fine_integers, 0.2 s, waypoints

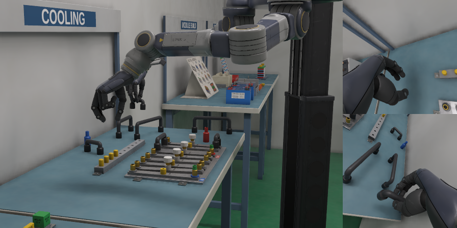R 427 -569 135, 0 -1 -100, 69 72 -1, 12, tips 14 32 125, 24 58 125, 7 60 125, -10 40 59, -21 40 54. L 622 186 198, 0 0 -100, -100 1 0, 26, tips 15 -26 124, 24 -67 126, 7 -68 126, -9 -40 65, -22 -38 59. Base. Camera 743 1504 440, -22 -96 -18, -97 22 0
42664,-56895,13485,11747,29111,-144,1210,1428,3211,12451,2361,5841,12521,651,6002,12491,-963,4002,5928,-2134,4024,5360,62195,18577,19792,-22083,22258,11,2639,1509,-2585,12440,2398,-6697,12572,682,-6752,12550,-948,-3989,6535,-2154,-3848,5923,0,0,0

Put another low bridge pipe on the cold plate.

41028,-56884,14892,11756,29134,-1,0,1567,4021,12268,2280,5410,12376,625,5716,12347,-970,4090,5881,-2091,3990,5362,62203,18573,19783,-22086,22261,7,2644,1526,-2666,12443,2400,-6692,12574,680,-6758,12547,-949,-3989,6516,-2118,-3837,5875,7,6,2
